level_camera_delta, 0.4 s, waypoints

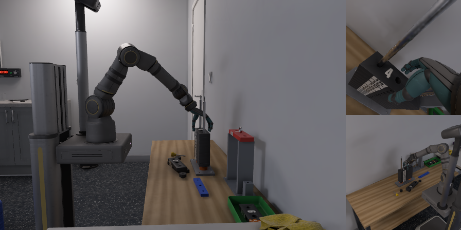R 144 236 1302, 1 100 0, 100 -1 -4, 64, tips 13 1 105, 19 77 105, 5 80 106. Base. Camera 438, 0 13 99, 100 0 0

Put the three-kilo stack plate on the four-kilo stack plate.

R453467499500490501498t500500500i500499500m500497500 B500500500
